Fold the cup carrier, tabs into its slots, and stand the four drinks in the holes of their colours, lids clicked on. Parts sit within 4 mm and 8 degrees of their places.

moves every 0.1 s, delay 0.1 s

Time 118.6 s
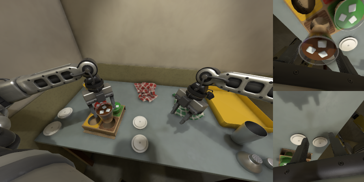C541 R549597308472595486543499410049e607533259 L465597315511598483584500554080e394550293

L500533500
L500529500
L500524500
L500517500
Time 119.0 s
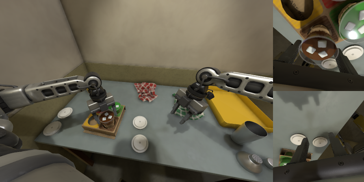C541 R549597308472595486543499410049e607533259 L464611315511598483584500554080e394554292

L500510500500500500512
L500505500
hold
hold
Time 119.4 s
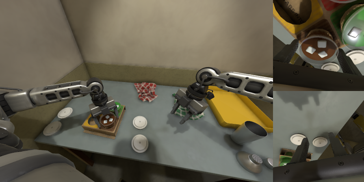C541 R549597308472595486543499410049e607533259 L464617315511598483584500554092e395556291

hold
hold
L499491501
L498481503500500500506
L494467510501501500500
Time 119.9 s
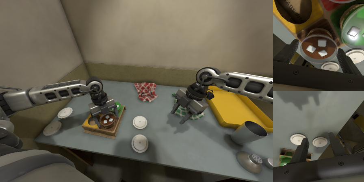C541 R549597308472595486543499410049e607533259 L464614316511598482584500554092e395556291

L488460518502501501500
L476472533506503503500
L466490547510504505500
L461500554511505505500
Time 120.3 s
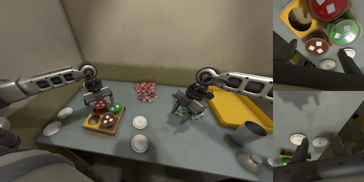C541 R549597308472595486543500410049e607533259 L457602327508599489586499551098e393550292

L460503556512505506500
L459504556512505506500
L460504556512505506500
L460504556513506506500
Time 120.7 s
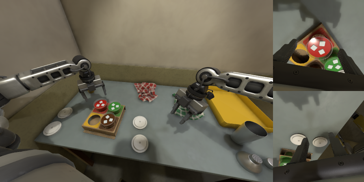C541 R549597308472595486543500410049e607533259 L439603350500600505589498545098e393548292

L460504556513506506500
L460503557513505506500
L460503557513505506500
L462503554512505506500
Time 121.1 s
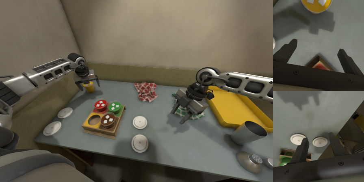C541 R549597308472595486543500410049e607533259 L422604375493597523593498537098e396551295

L466503549511505506500
L475502537509504505500
L484502524506502503500
L493501512504501502500
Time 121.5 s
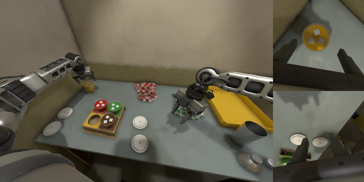C541 R549597308472595486543500410049e607532259 L409605393488592537595500531098e402553301

hold
hold
hold
L498507502
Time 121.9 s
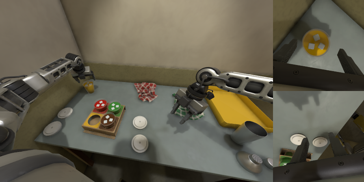C541 R549597308472595486543500410049e607533259 L408605395487591539595500530098e404554302

L496513504
L496520506
L496523507
L497521507
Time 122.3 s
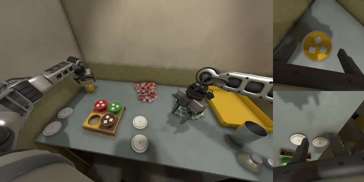C541 R549597308472595486543499410049e607533259 L407611397487591539595500530098e406556303

L497515506
L499508504
hold
hold
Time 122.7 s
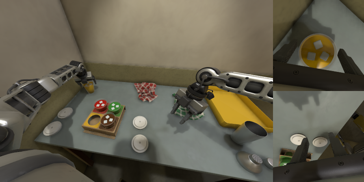C541 R549597308472595486543499410049e607533259 L406617399487591539595500530098e410558306

L499499500500500500479
hold
hold
hold
